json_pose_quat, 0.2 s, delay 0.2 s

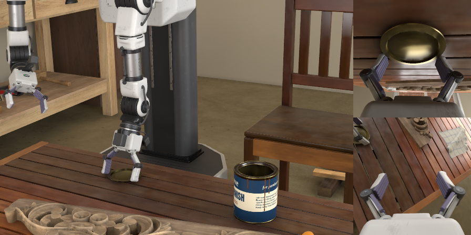R 602 -72 190, 53 60 -60, 85 -42 33, 96. L 559 219 7, 41 -3 -91, 8 100 0, 95. Camera 1844 1156 708, -82 -47 -31, -49 87 -2
{"right": {"position": [0.602, -0.072, 0.190], "rotation": [0.092, -0.721, -0.530, -0.436], "gripper": 0.096}, "left": {"position": [0.559, 0.219, 0.007], "rotation": [0.211, 0.039, 0.977, -0.007], "gripper": 0.095}}

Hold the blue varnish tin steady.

{"right": {"rotation": [0.092, -0.721, -0.530, -0.437]}, "left": {"position": [0.559, 0.231, 0.062], "rotation": [0.212, 0.023, 0.977, -0.004], "gripper": 0.088}}
